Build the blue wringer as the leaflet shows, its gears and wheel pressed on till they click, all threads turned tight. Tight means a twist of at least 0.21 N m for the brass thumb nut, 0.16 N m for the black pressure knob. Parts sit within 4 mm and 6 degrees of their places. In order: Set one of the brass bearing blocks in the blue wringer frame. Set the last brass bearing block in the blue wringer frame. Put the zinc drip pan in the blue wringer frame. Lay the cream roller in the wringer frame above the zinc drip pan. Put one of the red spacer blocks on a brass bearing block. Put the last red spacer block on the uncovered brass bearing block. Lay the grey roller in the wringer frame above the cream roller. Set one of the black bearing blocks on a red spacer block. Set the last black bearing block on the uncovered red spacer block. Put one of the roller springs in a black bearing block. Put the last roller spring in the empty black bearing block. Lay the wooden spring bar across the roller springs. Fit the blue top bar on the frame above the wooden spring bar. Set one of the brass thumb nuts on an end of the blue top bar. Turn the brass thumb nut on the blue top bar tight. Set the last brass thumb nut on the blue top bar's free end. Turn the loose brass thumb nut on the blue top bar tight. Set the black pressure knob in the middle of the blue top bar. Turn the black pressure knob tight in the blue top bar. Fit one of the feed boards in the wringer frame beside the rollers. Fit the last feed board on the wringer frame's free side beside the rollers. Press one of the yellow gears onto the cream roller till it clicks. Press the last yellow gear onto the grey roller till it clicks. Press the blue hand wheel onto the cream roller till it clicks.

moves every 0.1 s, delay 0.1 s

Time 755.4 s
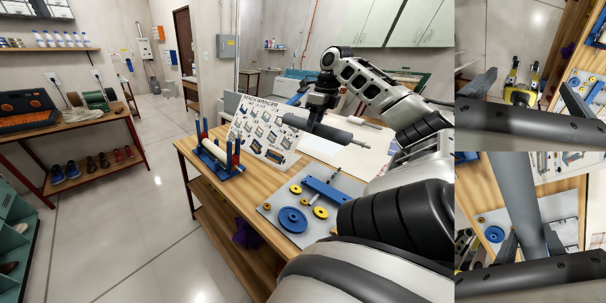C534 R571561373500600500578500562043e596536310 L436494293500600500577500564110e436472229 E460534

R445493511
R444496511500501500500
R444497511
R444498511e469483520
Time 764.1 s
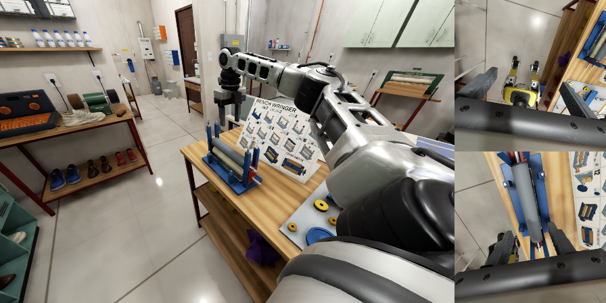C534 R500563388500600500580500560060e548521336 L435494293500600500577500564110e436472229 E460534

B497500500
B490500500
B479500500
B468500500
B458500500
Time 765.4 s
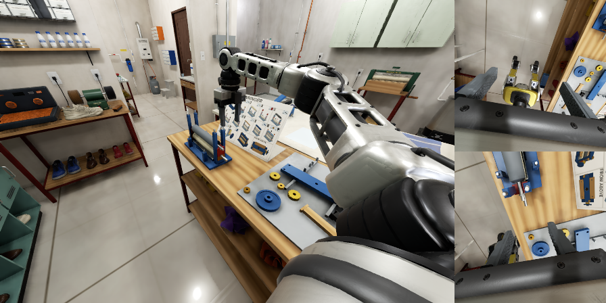C534 R500563388500600500580500560060e548521336 L436494293500600500577500564110e436472229 E460534

B445500500
B453500500
B462500500
B472500500
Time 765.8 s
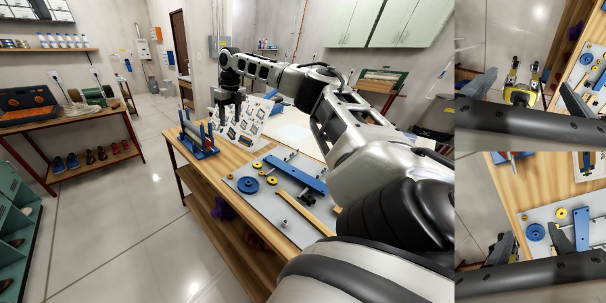C534 R499563388500600500580500560060e547521336 L436494293500600500577500564110e436472229 E460534

B483500500
hold
hold
R500502501500500500492 B500500500
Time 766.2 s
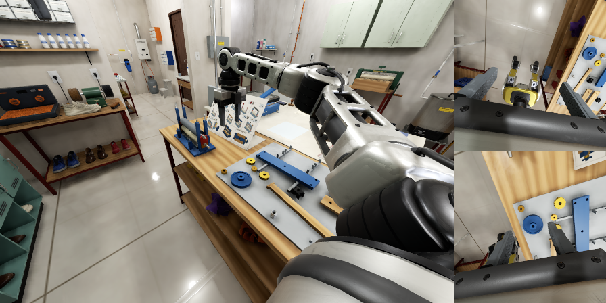C534 R499563388500600500580500560060e547521336 L435494293500600500577500564110e436472229 E460534

R507504496500501500500
R516508490500501500492
R526515485500502500500
R533522481500503500492
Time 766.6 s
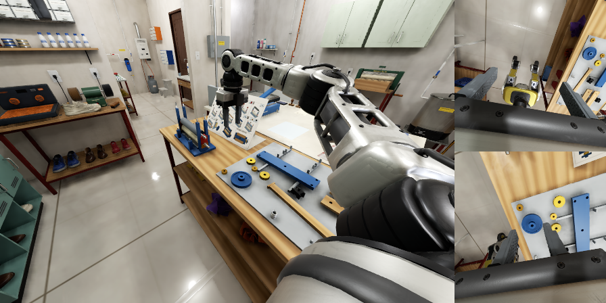C534 R503564387500600500581500559045e552522336 L435494293500600500577500564110e436472229 E460534

R539525477500504500500
R541525475499504500494
R541525475499504500500
R541526475499504500500
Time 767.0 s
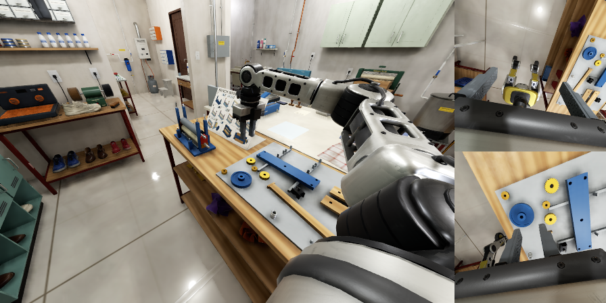C534 R518574377500600501584499555031e572528330 L435494293500600500577500564110e436472229 E460534

R542526475500504500500
R542526475500504500500
R542525475499504500500
R542525476499504500500
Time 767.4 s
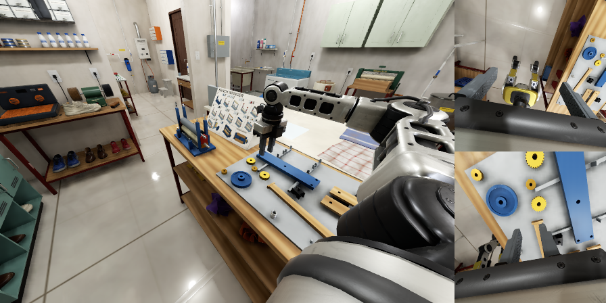C534 R536586367500600501587500550031e589534318 L435494293500600500577500564110e436472229 E460534

R541526476500504500500e527510463
R541526475500504500500e525512462
R539524476499503500500
R536522479499503500500
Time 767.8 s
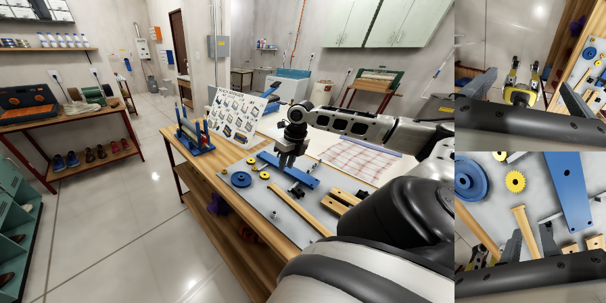C534 R554597356500600500590500544031e602539302 L436494293500600500577500564110e436472229 E460534

R528517484500503500500
R518511489
R509506494
hold
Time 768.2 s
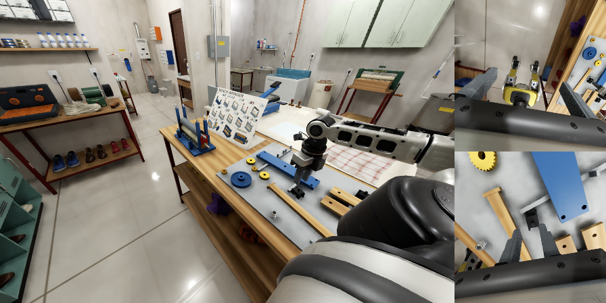C534 R566604349500600500591500541031e607540290 L435494293500600500577500564110e436472229 E460534

hold
hold
hold
R500507502
R500515502
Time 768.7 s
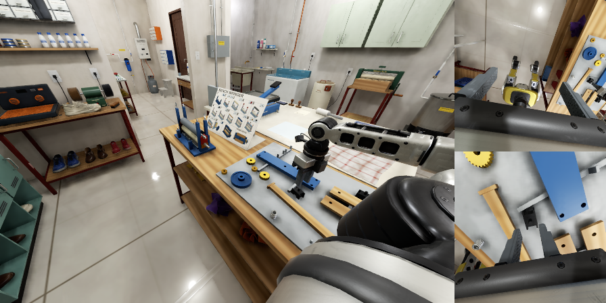C534 R567605348500600500591500541031e607540289 L435494293500600500577500564110e436472229 E460534

R500518501
R500517500
R500514500
R500510500
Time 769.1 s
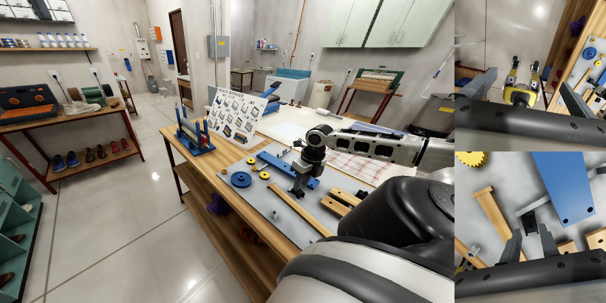C534 R566611349500600500591500541031e607540291 L435494293500600500577500564110e436472229 E460534

R500506500
hold
hold
hold
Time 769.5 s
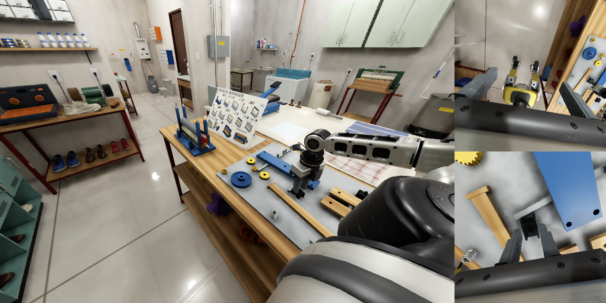C534 R566614349500600500591500541031e607539292 L435494293500600500577500564110e436472229 E460534

R500499500500500500494
hold
R500500500500500500494
hold
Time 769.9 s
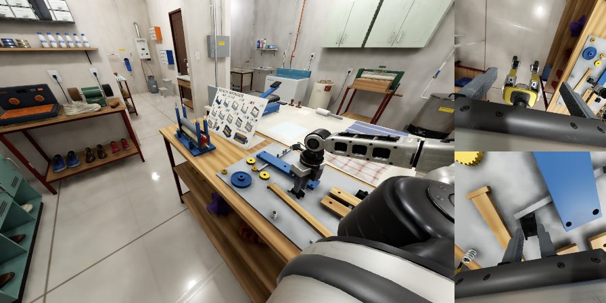C534 R566614349500600500591500541019e607539292 L435494293500600500577500564110e436472229 E460534

R500500500500500500494
hold
R500500500500500500496
hold
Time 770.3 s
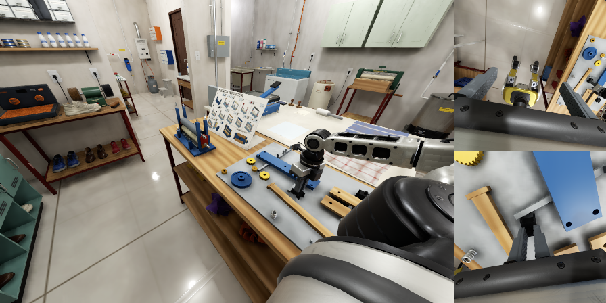C534 R566614349500600500591500541009e607539292 L435494293500600500577500564110e436472229 E460534

R500500500500500500497
hold
R500496500e500504499
R500488500
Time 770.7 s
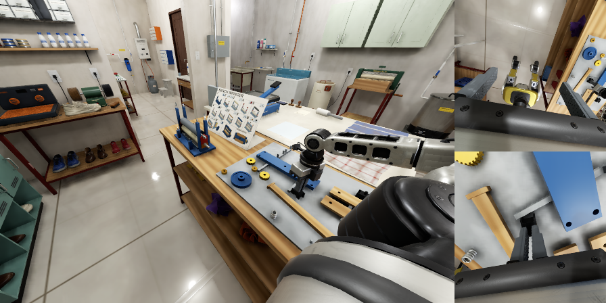C534 R566614349500600500591500541008e607539292 L435494293500600500577500564110e436472229 E460534

R500477501
R500466500
R497457500500502500500
R494452501500505500500e499501502
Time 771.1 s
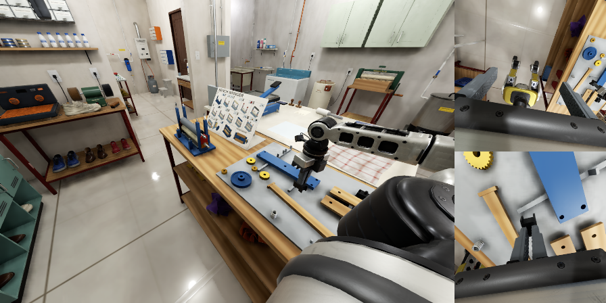C534 R566602349500600500591500541008e607540290 L435494293500600500577500564110e436472229 E460534

R488458503500510500500e495502511
R482470505500515500500
R479480505499518499500
R477483505499519500500
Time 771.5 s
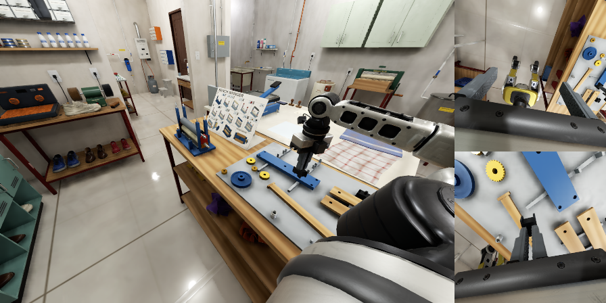C534 R561587350500600500597500525008e606540293 L435494293500600500577500564110e436472229 E460534

R477483506500519500500
R478483506500519500500
R477482506500519500500
R477482505500519500500
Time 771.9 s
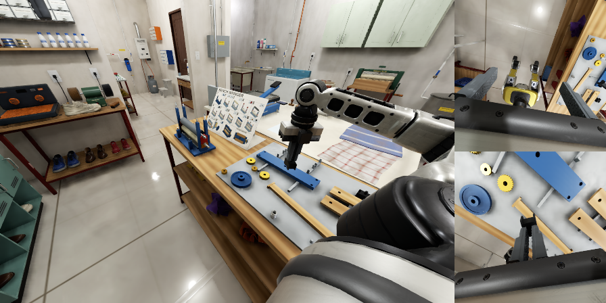C534 R551579353500600500600500497008e602538302 L435494293500600500577500564110e436472229 E460534

R477482505500519500500
R478483505500519500500
R478483506500519500500
R478483506500519500500
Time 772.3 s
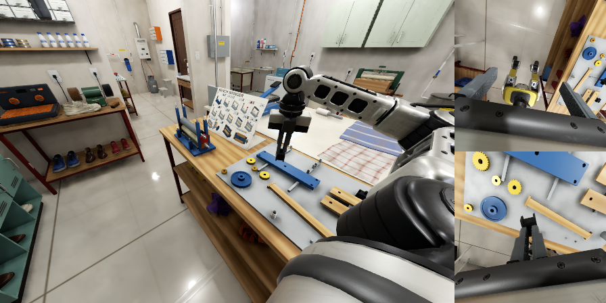C534 R541572355500600500595500469008e596535310 L436494293500600500577500564110e436472229 E460534

R477482506500518500500
R477482505500518500500
R478482505500519500500
R478483505501519500500
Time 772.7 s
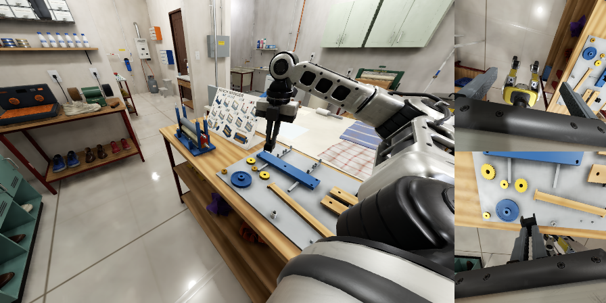C534 R532564357500600499583499445008e589532318 L436494293500600500577500564110e436472229 E460534

R478483505501518500500
R479484505500517500500e482488512
R483487505500515500500
R488490503500511500500
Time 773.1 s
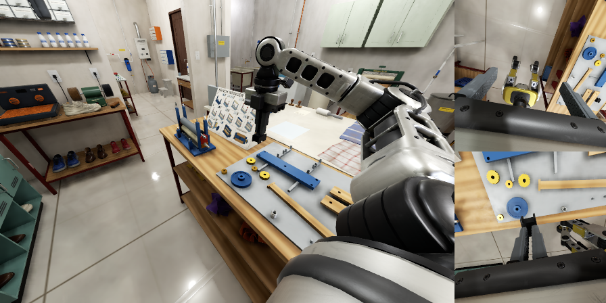C534 R523557359500600500566500425008e581529324 L435494293500600500577500564110e436472229 E460534

R493495502500506500500
hold
R500499500
hold
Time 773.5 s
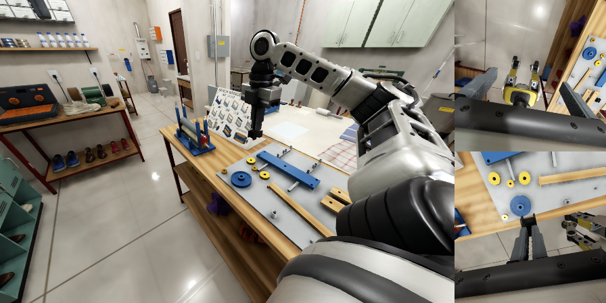C534 R520555360500600500560500420008e578526326 L435494293500600500577500564110e436472229 E460534

R500500500
B502500500
B510500500
B521500500
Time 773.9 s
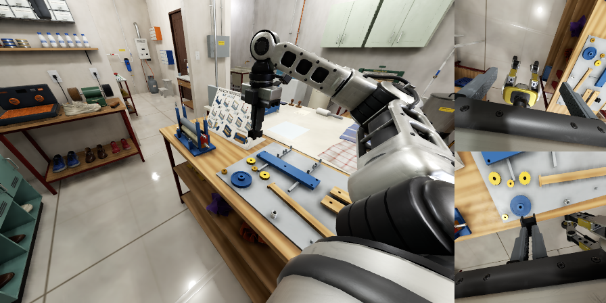C534 R520555360500600500560500420008e578527326 L436494293500600500577500564110e436472229 E460534

B533500500
B542500501
B551500501
B558500501
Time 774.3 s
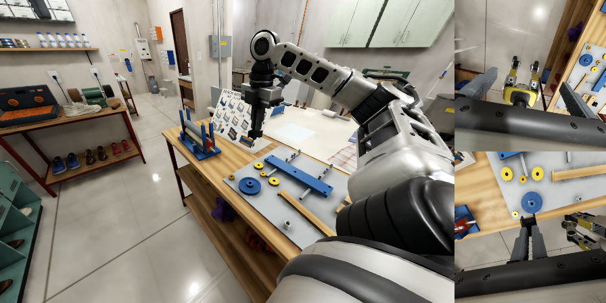C534 R520555360500600500560500420008e579527324 L435494293500600500577500564110e438472227 E460534

B563500500
B566500500
B568500501
B568500501
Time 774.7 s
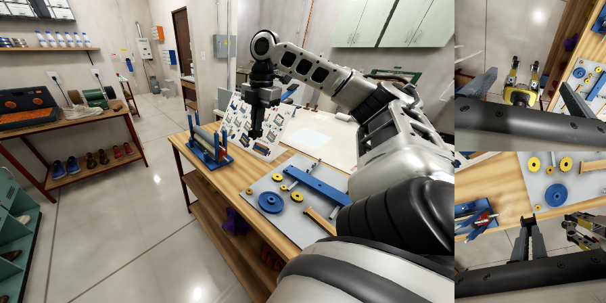C534 R520555360500600500560500420008e580527323 L435494293500600500577500564110e438472226 E460534

B565500501
B560500500
B554500500
B547500500
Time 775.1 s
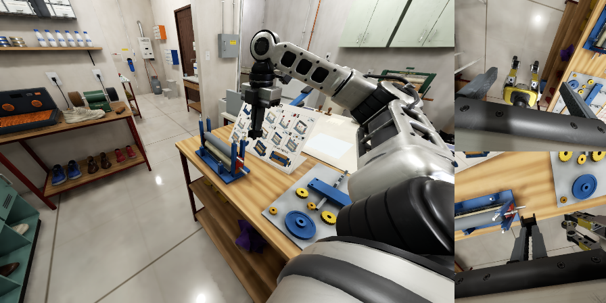C534 R520555360500600500560500420008e580526323 L435494293500600500577500564110e438472227 E460534

B539500501
B528500501
B517500500
hold
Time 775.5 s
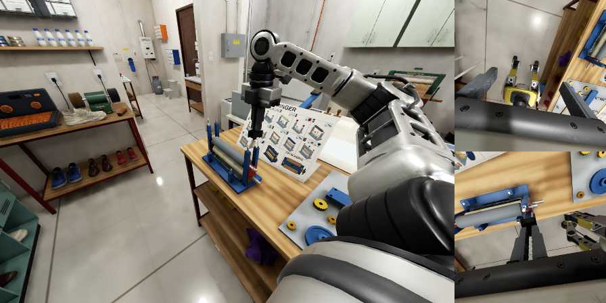C534 R520555360500600500560499420008e579526325 L435494293500600500577500564110e437472228 E460534

hold
hold
hold
hold
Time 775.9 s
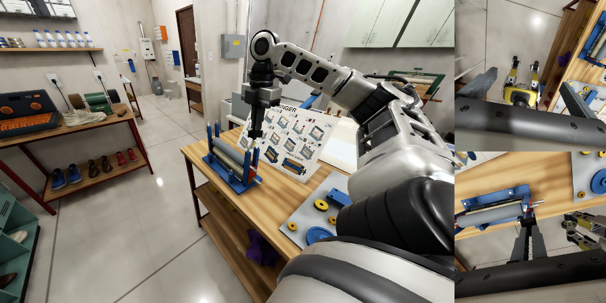C534 R520555360500600500560500420008e578527326 L436494293500600500577500564110e436472229 E460534

hold
hold
R500506503
R499512505500501500500
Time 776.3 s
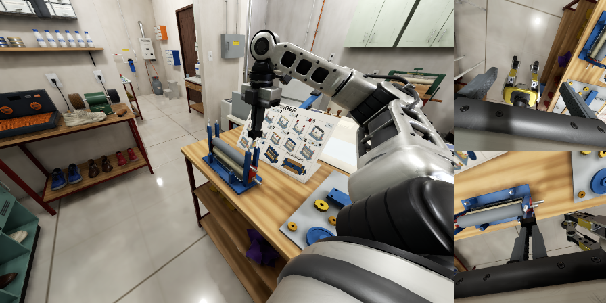C534 R520555360500600500560500420008e578527326 L436494293500600500577500564110e436472229 E460534

R499515504
R499514502
R500514500
R500514500
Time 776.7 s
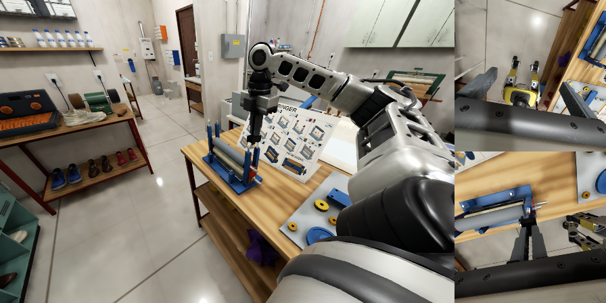C534 R520561362500600500559500420008e578528326 L435494293500600500577500564110e436472229 E460534

R500514500
R500514500
R500514500
R500513500
